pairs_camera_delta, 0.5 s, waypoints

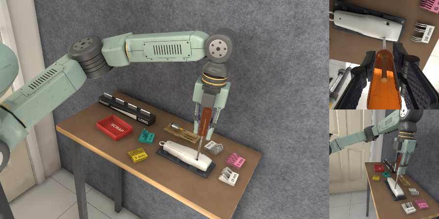R 110 55 757, -9 84 53, 94 25 -22, 25. Camera 1406, 9 -83 -55

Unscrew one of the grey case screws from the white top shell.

position x=+0 y=+0 z=+0 rotation rx=-5.9 ry=+55.3 rz=+36.1 grip=-9
